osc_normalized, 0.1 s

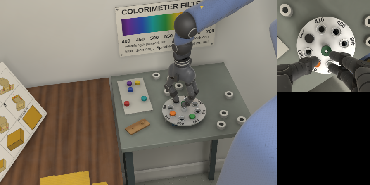R 634 -28 116, 0 0 -100, -87 -50 0, 22, tips 0 -23 176, 15 21 178, -15 22 178. Camera -438 681 1226, 69 -33 -64, -47 -88 -5

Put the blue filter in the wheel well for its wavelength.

[0.169, 0.052, -0.028, -0.014, 0.002, -0.038, 0.71, 0.000, 0.000, 0.000, 0.000, 0.000, 0.000, 0.000, 0.000, 0.000]
